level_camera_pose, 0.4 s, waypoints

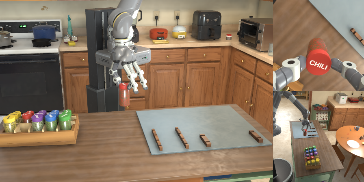R -57 442 1286, 4 100 -3, 76 -5 -64, 39, tips 0 -32 176, 30 98 176, 0 30 178, -30 95 176. Base. Camera 660, 0 35 94, 100 0 0
R486610571504600497576495436039t500500500i500500500m500500500r500500500 B500500500

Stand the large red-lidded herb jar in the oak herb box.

R448607560503600497576495435024t500516496m500476492
